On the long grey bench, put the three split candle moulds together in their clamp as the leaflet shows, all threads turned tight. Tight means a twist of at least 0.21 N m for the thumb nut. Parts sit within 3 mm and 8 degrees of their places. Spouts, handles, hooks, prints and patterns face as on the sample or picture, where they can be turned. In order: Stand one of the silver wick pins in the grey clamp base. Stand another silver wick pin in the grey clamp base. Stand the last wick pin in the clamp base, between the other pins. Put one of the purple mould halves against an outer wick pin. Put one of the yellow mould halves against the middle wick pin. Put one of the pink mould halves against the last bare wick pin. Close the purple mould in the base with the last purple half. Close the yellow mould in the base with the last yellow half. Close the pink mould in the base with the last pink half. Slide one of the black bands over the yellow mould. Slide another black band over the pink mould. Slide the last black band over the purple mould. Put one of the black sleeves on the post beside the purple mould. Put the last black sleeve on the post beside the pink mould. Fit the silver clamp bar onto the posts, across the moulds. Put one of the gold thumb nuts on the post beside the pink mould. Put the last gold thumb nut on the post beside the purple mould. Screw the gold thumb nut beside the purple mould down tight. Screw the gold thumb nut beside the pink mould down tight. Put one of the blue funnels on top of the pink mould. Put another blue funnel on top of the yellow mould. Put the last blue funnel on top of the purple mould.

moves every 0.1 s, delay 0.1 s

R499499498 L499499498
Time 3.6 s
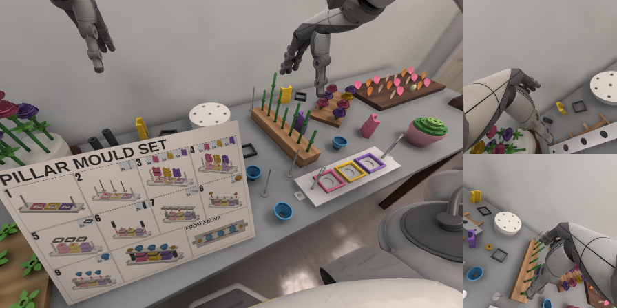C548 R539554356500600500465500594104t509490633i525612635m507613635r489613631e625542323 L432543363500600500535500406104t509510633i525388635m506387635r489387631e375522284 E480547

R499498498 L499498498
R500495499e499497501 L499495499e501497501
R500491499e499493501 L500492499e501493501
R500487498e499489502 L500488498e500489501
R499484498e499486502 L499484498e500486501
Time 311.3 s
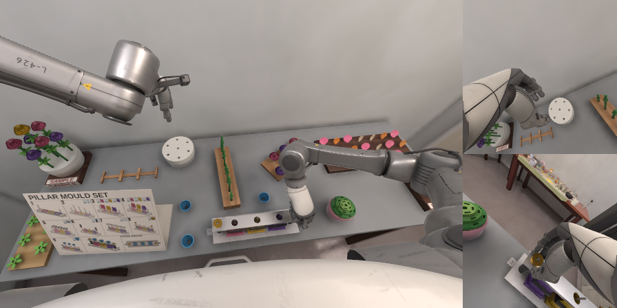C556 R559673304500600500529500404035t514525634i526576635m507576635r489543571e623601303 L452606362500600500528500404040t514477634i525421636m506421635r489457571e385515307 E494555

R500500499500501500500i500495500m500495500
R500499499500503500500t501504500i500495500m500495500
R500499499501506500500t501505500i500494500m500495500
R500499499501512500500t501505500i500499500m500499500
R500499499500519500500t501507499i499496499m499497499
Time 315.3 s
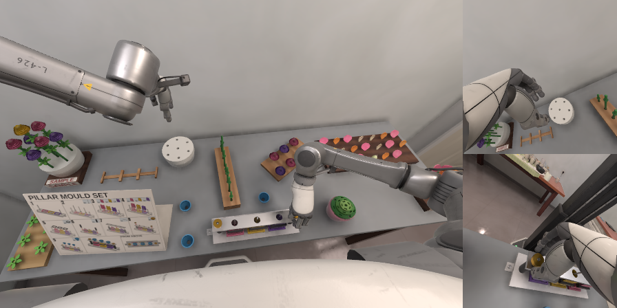C556 R559673304499600501496500400035t514525634i525576635m507576635r489543571e630604290 L452607362500600500528500404040t514477634i525421636m506421635r489457571e385515307 E494555

R499499500500466498500
Re490494517
R500499499500497499500
hold
Rt500502500m500498500
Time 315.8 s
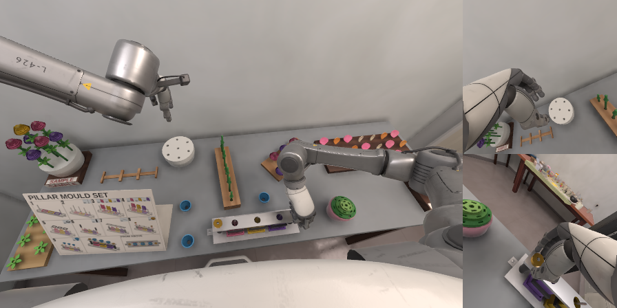C556 R559673304500600500536500407035t514525634i525576635m507576635r489543571e622601303 L452606362500600500528500404040t514477634i525421636m506421635r489457571e385515307 E494555

R499499499500501500500t501505500i500496500m500495500
Rt501505500m500495500
R500500499500501500500t501505500m500495500
R500500499500501500500t501505500i500496500m500495500
R500499499500503500500t500499500m500499500
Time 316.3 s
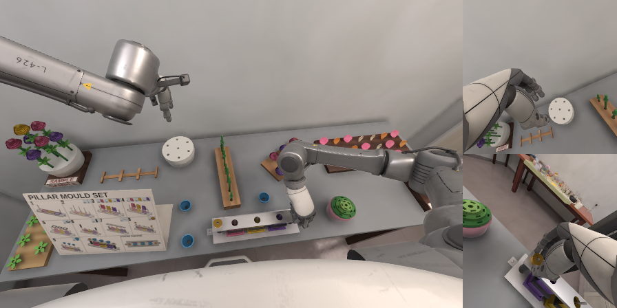C556 R559673304500600500535500406026t515529634i525572635m507571636r489543571e622601303 L452606362500600500528500404040t514477634i525421636m506421635r489457571e385515307 E494555

R500499499500505500500i500496500
R500500499500511500500t501511497i500497499m500494497r500500499
R499500499500519500500t502524493i499491497m500488495r500500497
R500499499501532500500t503527491i498489496m499486494
R500499498501546500500t502524492m499487495r500500497
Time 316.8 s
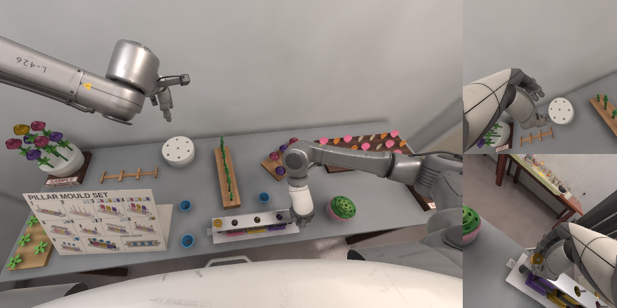C556 R559673304501600500512500401023t515531634i526570635m507570635r489543569e625601300 L452606362500600500528500404040t514477634i525421636m506421635r489457571e385515307 E494555

R500499498500553500500t502526491i498489496m499486494r500500497
R500499498500551501500t503529490i498487496m500486495r500500497
R500499499501534501500t503531488i498486496m500485494r500500497
Rt503531488r500501497
Rt503531488i498486495m500484493r500501497
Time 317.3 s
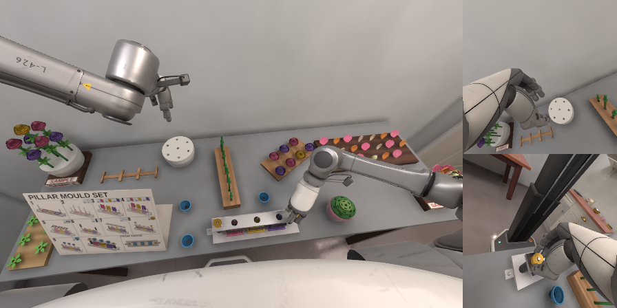C556 R559673305500600500440500420021t516532634i526569635m506570635r489543565e636599283 L452606362500600500528500404040t514477634i525421636m506421635r489457571e384515307 E494555

R500499499500500500500t503531488r500501497
R500499498500503500500t503530488
R500499498500520500500t503530488i497486495r500501498
R500499498501540500500t503530488
R500499498501551500500t503531488r500502499
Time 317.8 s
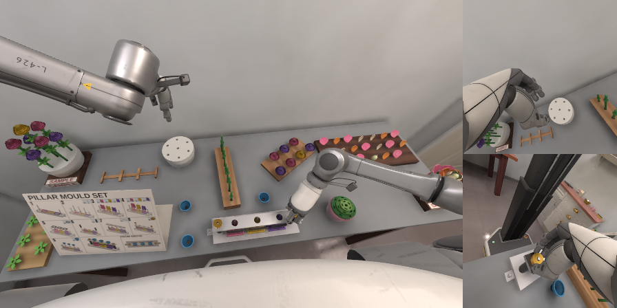C556 R559673304500600499425500434021t516532634i527569635m507570635r489545561e639598279 L452606362500600499528499404040t514477634i525421636m506421635r489457571e385515307 E494555

R500499498501552500500t503530488
R500499498500535500500t503530488
Rt503530488
Rt503530488
R499499498501501500500t503530488
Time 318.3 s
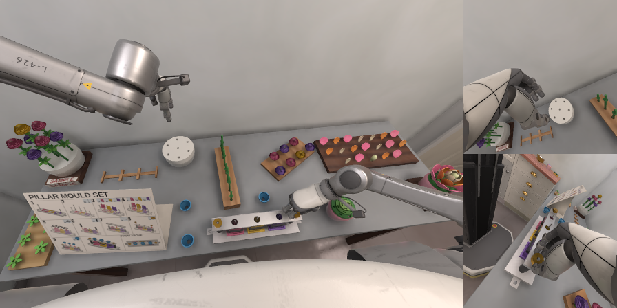C556 R559673305500600499401500487021t516532634i526569635m507570635r489547560e646593263 L452606363500600500528500404040t514477634i525421636m506421635r489457571e385515307 E494555

Rt503530488
R500499498t503531488
R500499498500503500500t503531488
R500499498500520500500t503530488
R499499498500541499500t503530488e506496471
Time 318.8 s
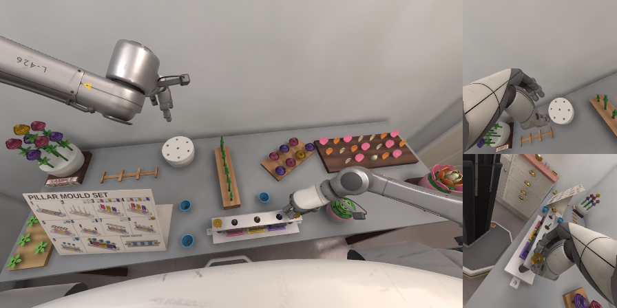C556 R559673304500600500400500493021t516532634i526569635m507570635r489547560e646593262 L452606362500600500528500404040t514477634i525421636m506421635r489457571e385515307 E494555

R498499497500552500500t503530488e497518445
R497499497501552501500t503531488e478548419
R500499498501536500500t503532488m499486494e474545434
R500499498501516499500t504533487i497488496m499485494
Rt503531488m498484493
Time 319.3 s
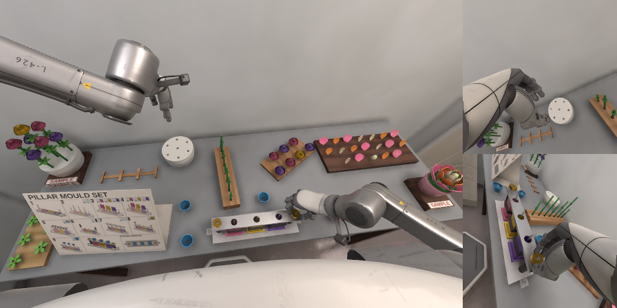C556 R559673305500600500421500562022t515532634i526569635m508570635r489547560e641604235 L452606363500600500528500404040t514477634i525421636m506421635r489457571e384515308 E494555

Rt503531488
Rt503526491i498489496m499487494
Rt501510498i499496499m501495499e496505498
Rt500499500i500501500m501500500e494508495
Rm500501500
